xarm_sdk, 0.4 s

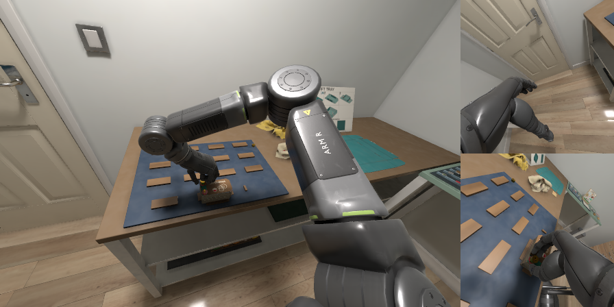R 463 -226 74, 0 0 -100, -31 -95 0, 22, tips 14 28 124, 24 65 125, 6 65 125, -10 42 59, -22 41 54. L 405 450 288, 0 0 -100, -100 0 0, 96, tips 15 12 123, 21 -106 124, 4 -106 125, -13 -107 122, -28 -104 102. Base. Head -38 30. Camera 152 -54 470, 59 -53 -61, -60 -79 11
right.set_servo_cartesian([462.6, -225.5, 74.1, 180.0, 0.1, -18.3])
right.set_gripper_position(194)
right.move_thumb(14.5, 28.4, 124.3)
right.move_index(24.3, 65.2, 125.2)
right.move_middle(6.4, 65.5, 125.2)
right.move_ring(-9.9, 41.7, 59.0)
right.move_little(-22.0, 40.7, 53.9)
left.set_servo_cartesian([404.7, 450.1, 288.5, 179.9, -0.1, -90.0])
left.set_gripper_position(850)
left.move_thumb(15.1, 12.0, 123.1)
left.move_index(21.1, -105.7, 124.2)
left.move_middle(4.0, -106.2, 125.3)
left.move_ring(-12.5, -106.9, 121.5)
left.move_little(-28.1, -104.4, 102.2)
base.move(0.0, 0.0, 0.0)
head.move(-37.7, 30.2)

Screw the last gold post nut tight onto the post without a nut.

right.set_servo_cartesian([467.6, -243.4, 91.0, 179.9, 0.1, -14.0])
right.set_gripper_position(201)
right.move_thumb(15.1, 27.7, 124.3)
right.move_index(24.3, 64.6, 125.2)
right.move_middle(6.4, 64.8, 125.2)
right.move_ring(-9.9, 40.5, 64.3)
right.move_little(-21.7, 39.9, 57.9)
left.set_servo_cartesian([404.7, 450.4, 288.4, 179.9, -0.1, -90.0])
